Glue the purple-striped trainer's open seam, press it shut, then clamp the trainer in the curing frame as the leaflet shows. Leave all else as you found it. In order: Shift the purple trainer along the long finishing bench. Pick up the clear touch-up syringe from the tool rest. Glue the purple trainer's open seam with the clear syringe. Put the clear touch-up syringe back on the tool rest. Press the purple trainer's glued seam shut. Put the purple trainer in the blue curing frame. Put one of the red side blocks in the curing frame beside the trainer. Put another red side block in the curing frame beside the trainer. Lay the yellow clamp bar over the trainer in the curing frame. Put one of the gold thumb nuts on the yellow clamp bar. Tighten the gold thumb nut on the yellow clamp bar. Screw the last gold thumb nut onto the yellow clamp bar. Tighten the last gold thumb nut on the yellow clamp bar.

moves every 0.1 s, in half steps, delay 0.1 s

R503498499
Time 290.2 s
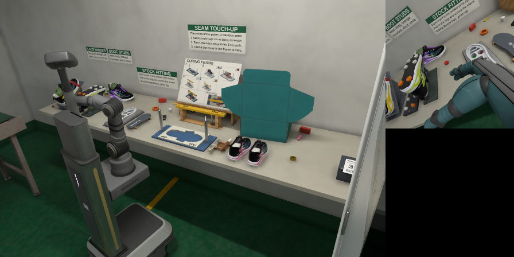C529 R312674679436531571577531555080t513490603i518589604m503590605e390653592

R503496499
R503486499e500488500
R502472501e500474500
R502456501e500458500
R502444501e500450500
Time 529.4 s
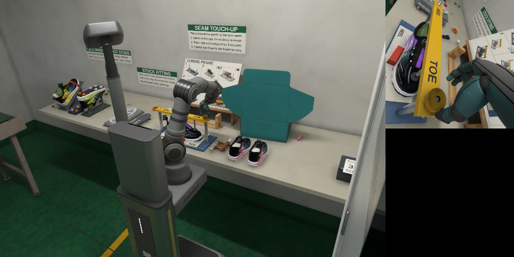C529 R509685621501600500453501588051t504511602i518574606m503574605e488613534

R457500496t509508501
R455498511t515507502
R459500526t519508502
R470500538t522513502
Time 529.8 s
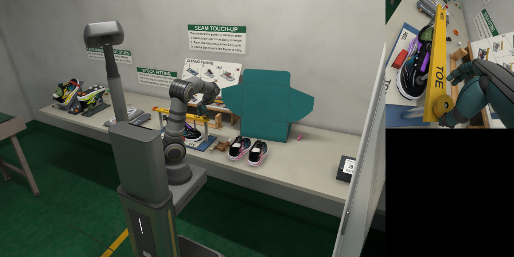C529 R505685619502600500454500589059t499502602i518574606m503574605e484612533

R486502543t519519500
R515502539t506518499
R533500519t499502500
R538498504t494492501
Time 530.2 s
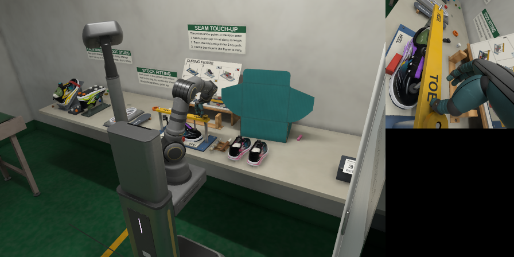C529 R503686626501600500453501588044t521517603i518574606m503574605e487613535

R535500487t492487501
R530502472t490483501
R523504458t488478500
R514506447t488472500
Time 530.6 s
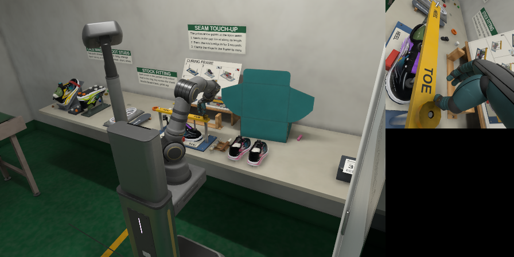C529 R506685626501600500454500589037t519524603i518574606m503574605e490614536

R508506441t492464499
R507506442t499459499
R505500460502476501500t506473496
R506498480500436500500t507501501
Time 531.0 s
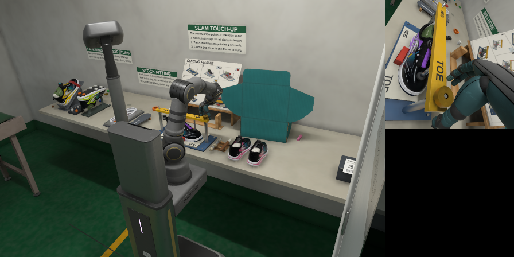C529 R508686617501600500453500588067t505494602i517574606m503574605e485612533

R506498492500396500500t507513503
R504498498500374500500t505516503
R503500499500366500500t503510501
R503502499500366500500
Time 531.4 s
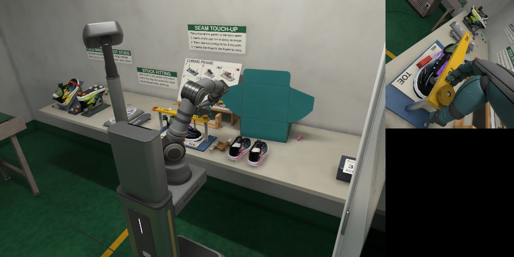C529 R509685615501600501419500558061t512500604i517574606m503574605e496616535

R503502499498366499500
R503502499498366499500
R502500501497388501500
R500500500497430501500
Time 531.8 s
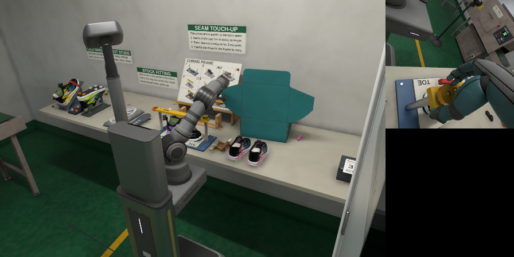C529 R509685615501600502401501486056t513505604i517574606m503574605e509628548

hold
R499498497500492500500
hold
hold
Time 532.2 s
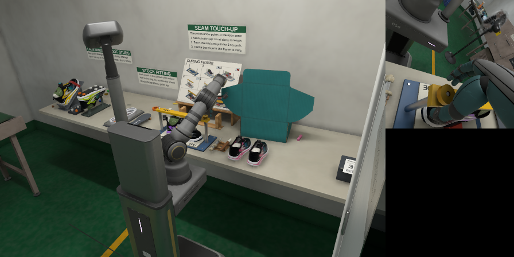C529 R509686615500600501410500456056t513505604i517574606m503574605e510633554

R500500500500544500500
R500500500500586500500
R501498498500622500500
R501498498500632500500
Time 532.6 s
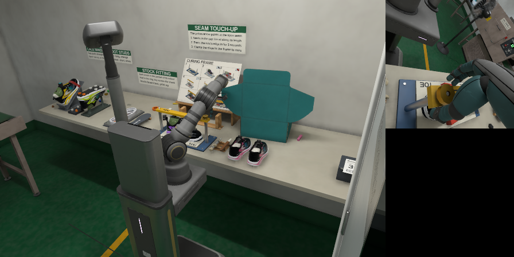C529 R509686615500600501402501481056t513505604i517574606m503574605e509631551

R500498500500636500500
R502500501500636500500
R503500499500636500500
R502500501502628501500
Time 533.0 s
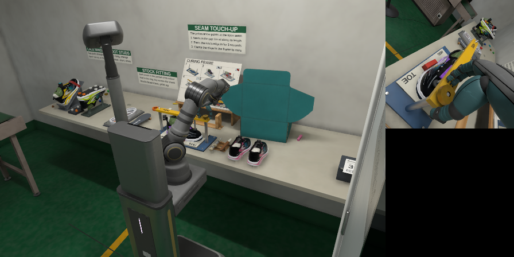C529 R509685615501600500416501554056t513505604i517574606m503574605e500619537

R498500511502594501500
R488498521
R476500525
R466500523
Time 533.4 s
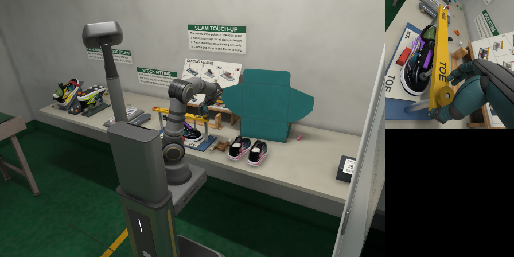C529 R508685617501600500453500588056t513505604i517574606m503574605e484612532

R462500521500500500500
R466498526
R481498533
R495500540t499505501
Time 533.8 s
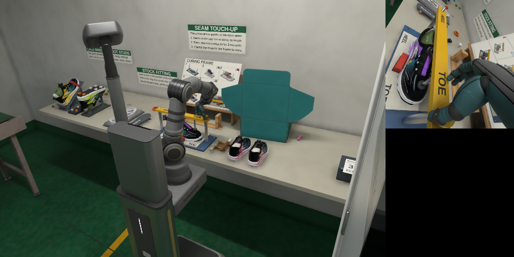C529 R502685620501600500454500589060t514501604i517574606m503574605e483612533

R515500536t498506501
R529500529t495507501
R539500514t492506500
R546502499
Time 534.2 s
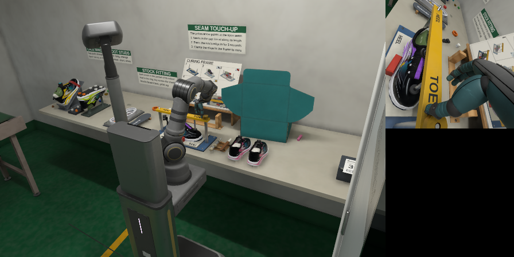C529 R502685625501600500454500589053t522508605i517574606m503574605e488613535

R541502482t488497499
R532504466t486490499
R516504458t487482500
R498506456t492475501
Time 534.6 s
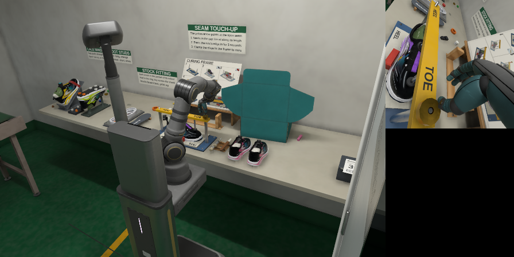C529 R508685624501600500454500589036t509525602i517574606m503574605e489614535

R477504466t498473500
R463502483t507481499
R463500505t508490499
R472500520t509502501
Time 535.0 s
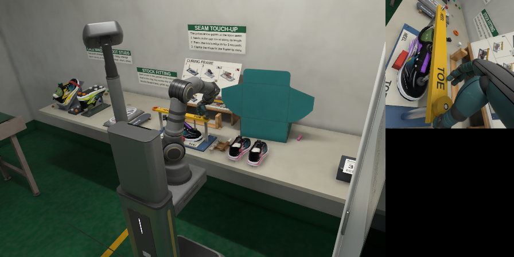C529 R505685619501600500453500589063t503498603i517574606m503574605e484612533

R485500531t507508502
R498500535t505511502
R513500535t501512501e544514513
R528502530t497512501
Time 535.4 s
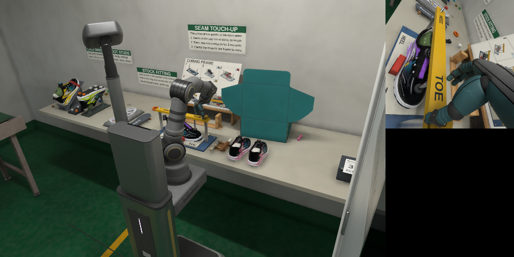C529 R501685622501600500454500589065t516497604i517574606m503574605e485612534

R538502515t493511501
R546502499t489508500
R541502482t487502500
R534504467t487494500
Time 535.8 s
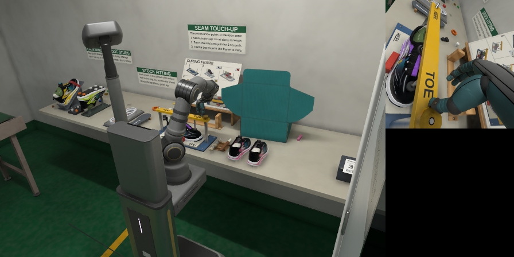C529 R505685626501600500454500589042t521519604i517574606m503574605e490614536

R518504459t487485500
R500506457t490476501
R483506465t496469501
R468506476t501468501
